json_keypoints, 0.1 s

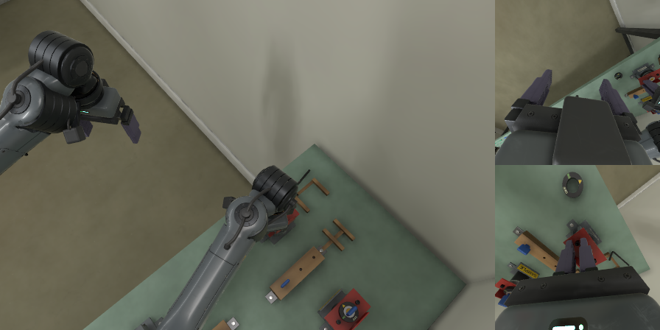R 426 -421 95, 0 0 -100, 94 34 0, 14. L 504 -73 294, 0 0 -100, 0 -100 0, 94. Base. Camera 175 -411 910, 43 7 -90, 16 -99 0
{"right": {"points": [426.2, -420.5, 215.2, 410.3, -426.2, 95.2, 441.9, -414.8, 95.2]}, "left": {"points": [504.3, -73.4, 413.5, 504.3, -130.5, 293.5, 504.3, -16.5, 293.5]}, "base": [0.0, 0.0, 0.000]}

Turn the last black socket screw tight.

{"right": {"points": [426.0, -420.8, 215.0, 414.9, -432.9, 95.0, 437.4, -408.0, 95.1]}, "left": {"points": [504.1, -73.3, 413.4, 504.1, -130.3, 293.4, 504.1, -16.3, 293.4]}, "base": [0.3, 0.0, 0.000]}
